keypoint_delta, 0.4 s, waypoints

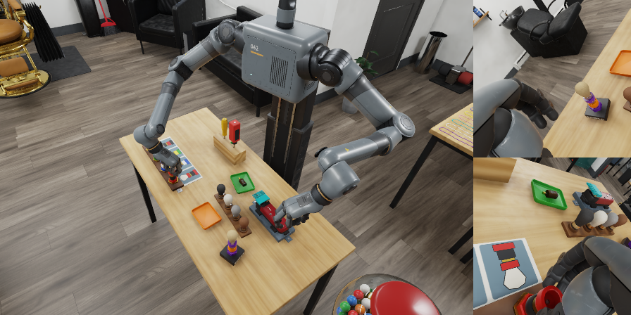R -282 980 933, -10 99 4, 94 10 -32, 23, tips 16 26 123, 25 65 124, 6 66 124, -13 40 60. L 183 776 528, 0 100 0, 99 0 16, 58, tips 17 -10 124, 27 -84 125, 6 -85 125, -13 -40 66. Base. Camera 1064, 1 69 72, 100 -1 0

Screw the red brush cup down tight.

R493503492543502524486498501t508547475i498475490m500477489r500500498 L500500499504500501495500500t500500500i500500500m500499500r500500499 B500500500
